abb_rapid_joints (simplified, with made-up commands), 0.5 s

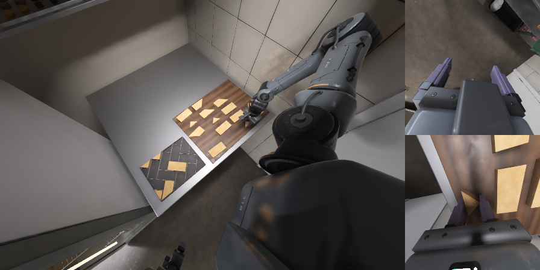R joints 53 104 -120 110 -24 -10 -158, 103 -561 51, 0 0 -100, 90 -43 0, 33. L joints -46 1 -4 130 16 -83 -13, 170 250 37, 0 0 -100, 0 -100 0, 94. Torso joints 611. Base. Head -64 67. Camera 185 -52 840, 17 -35 -92, -90 -43 0
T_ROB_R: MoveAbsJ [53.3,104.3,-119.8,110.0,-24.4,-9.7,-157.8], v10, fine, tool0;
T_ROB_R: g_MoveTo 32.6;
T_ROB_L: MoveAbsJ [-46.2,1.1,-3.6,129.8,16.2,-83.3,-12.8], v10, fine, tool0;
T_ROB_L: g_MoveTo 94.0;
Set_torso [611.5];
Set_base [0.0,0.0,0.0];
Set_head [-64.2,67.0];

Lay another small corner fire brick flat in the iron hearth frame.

T_ROB_R: MoveAbsJ [57.0,103.2,-112.8,117.7,-35.9,-15.6,-123.3], v150, fine, tool0;
T_ROB_R: g_MoveTo 25.6;
Set_head [-64.1,67.0];
